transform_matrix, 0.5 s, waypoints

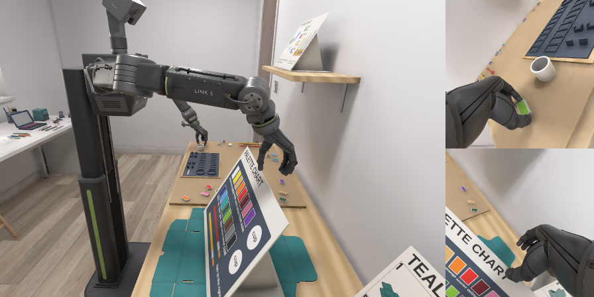R 609 -490 291, -16 1 -99, 97 21 -15, 47, tips 13 9 104, 18 69 105, 3 69 105, -11 69 102, -23 71 91. L 350 406 26, 1 0 -100, -93 37 -1, 16, tips 13 -19 105, 13 -58 105, 5 -37 63, -8 -34 56, -18 -33 50. Base. Camera 478 -1075 563, 0 93 -36, 100 1 3
right matrix: -0.204 0.966 -0.157 0.609 0.978 0.207 0.005 -0.490 0.038 -0.153 -0.988 0.291; gripper: 0.047; thumb: 0.013 0.009 0.104; index: 0.018 0.069 0.105; middle: 0.003 0.069 0.105; ring: -0.011 0.069 0.102; little: -0.023 0.071 0.091
left matrix: -0.371 -0.929 0.006 0.350 -0.929 0.371 -0.004 0.406 0.002 -0.007 -1.000 0.026; gripper: 0.016; thumb: 0.013 -0.019 0.105; index: 0.013 -0.058 0.105; middle: 0.005 -0.037 0.063; ring: -0.008 -0.034 0.056; little: -0.018 -0.033 0.050
base: 0.000 0.000 0.000

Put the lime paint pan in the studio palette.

right matrix: -0.204 0.966 -0.157 0.609 0.978 0.207 0.006 -0.490 0.038 -0.153 -0.988 0.291; gripper: 0.046; thumb: 0.012 0.010 0.104; ring: -0.010 0.069 0.102; little: -0.023 0.070 0.091
left matrix: -0.350 -0.937 0.004 0.350 -0.937 0.350 -0.005 0.396 0.003 -0.006 -1.000 0.046; gripper: 0.001; thumb: 0.014 -0.033 0.101; index: 0.014 -0.045 0.102; middle: 0.005 -0.037 0.058; ring: -0.008 -0.034 0.051; little: -0.017 -0.033 0.047
